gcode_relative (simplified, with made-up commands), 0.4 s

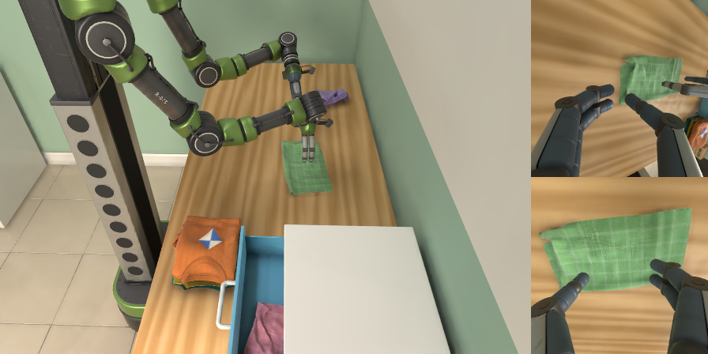R 567 48 863, 1 0 -100, 9 -100 0, 85, tips 0 -52 145, 12 50 147, -12 50 147. L 546 269 912, 20 -43 -88, 3 -90 44, 15, tips 0 16 145, 12 -16 147, -12 -15 146. Base. Camera 472 -1086 1765, -3 74 -67, 100 3 -1

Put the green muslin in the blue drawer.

T1 G91 G1 X-1.2 Y2.8 Z-11.6 A0.0 B0.0 C0.0 S84.8
T2 G91 G1 X0.0 Y0.0 Z0.0 A0.0 B0.0 C0.0 S15.0
